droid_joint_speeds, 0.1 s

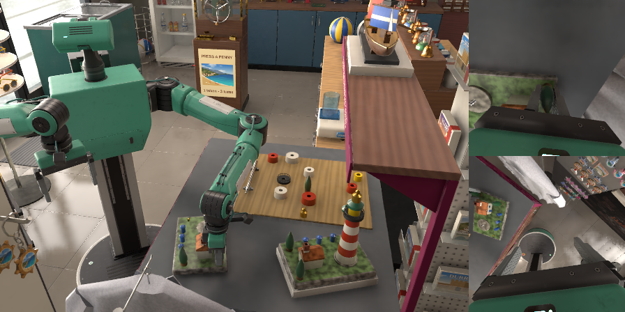R joints 118 35 -97 97 -66 96 -130, 562 -150 343, 0 1 -100, 19 -98 -1, 110. L joints 82 34 -91 79 84 -83 109, 687 206 45, 1 0 -100, 90 -44 1, 24. Torso joints 607. Base. Camera 1501 -85 954, -78 33 -53, 41 91 -2

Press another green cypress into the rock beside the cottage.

[-0.01, -0.01, 0.00, -0.03, 0.00, 0.00, -0.02, 0.00, -0.05, -0.03, -0.01, -0.06, -0.02, 0.04, -0.03, 0.99, -0.002, 0.000, 0.000, 0.00]
